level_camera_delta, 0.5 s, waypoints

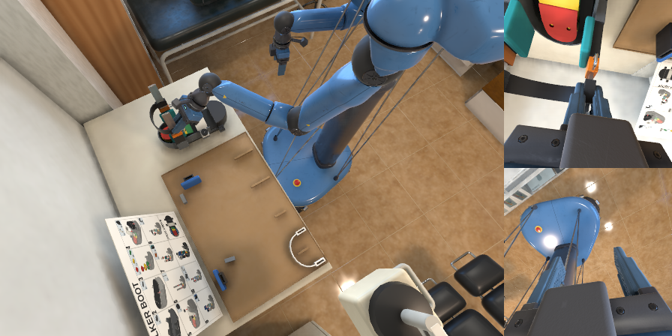R 107 1018 840, 0 100 0, -18 0 98, 72. L -291 939 497, -65 67 -35, 47 0 -88, 13. Base. Camera 1121, -1 94 34, 100 1 0

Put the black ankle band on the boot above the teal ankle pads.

R499501500499500500500 L500511500500500500514 B500500500
